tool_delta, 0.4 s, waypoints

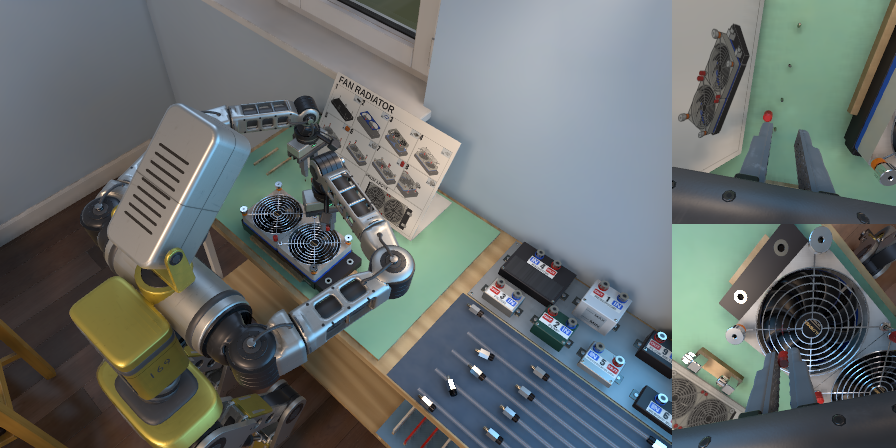R -18 1028 801, 0 100 0, -98 0 -22, 11. L -74 1070 1037, 0 100 -1, -70 -1 -72, 24. Base. Camera 1938, 0 79 62, 100 0 0

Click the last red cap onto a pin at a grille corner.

R493604502500500440489 L493481518501500500500 B500500500
